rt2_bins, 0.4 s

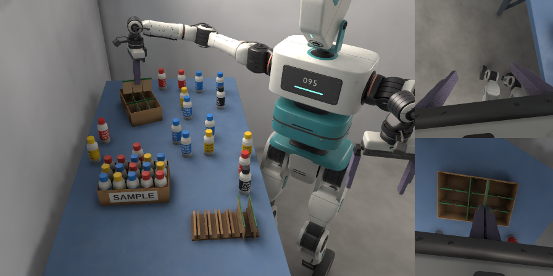R 193 -772 144, 6 -4 -100, -54 -84 0, 2. L 360 300 213, 0 0 -100, 42 -91 0, 128. Base. Camera 1226 332 919, -66 -46 -60, -57 82 0

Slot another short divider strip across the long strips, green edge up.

0 127 129 115 128 128 128 255 128 128 128 128 128 128 0 128 128 128
